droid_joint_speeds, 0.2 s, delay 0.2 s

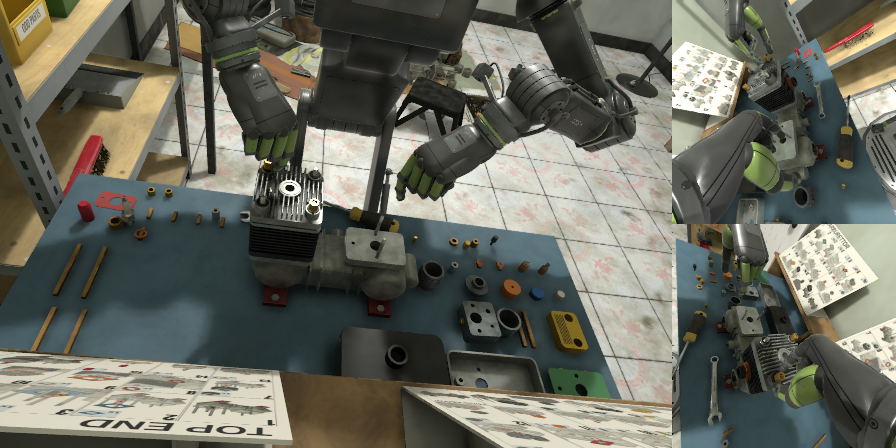R joints 92 69 -99 130 74 -49 19, 393 -183 227, -1 -1 -100, 69 72 -1, 8, tips 15 31 124, 16 63 126, 7 45 62, -10 42 56, -22 42 51. L joints 40 40 -47 124 67 -77 -8, 370 73 182, 0 0 -100, -31 95 0, 39, tips 15 -10 124, 15 -84 125, 7 -43 74, -10 -40 66, -21 -39 60. Torso joints 460. Base. Camera 892 -154 662, -66 13 -74, -1 98 18

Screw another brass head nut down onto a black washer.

[-0.18, -0.29, 0.25, -0.65, 1.32, -0.59, -2.29, 0.90, 0.000, -0.007, 0.000, 0.000, 0.000, 0.000, 0.000, -0.003, 0.019, 0.000, -0.011, 0.022, 0.004, -0.003, 0.012, 0.00, 0.00, 0.00, 0.00, 0.00, 0.00, 0.00, 0.59, 0.000, 0.000, 0.000, 0.000, 0.000, 0.000, 0.000, 0.000, 0.000, 0.000, 0.000, 0.000, 0.000, 0.000, 0.000, 0.000, 0.000, 0.000, 0.00]
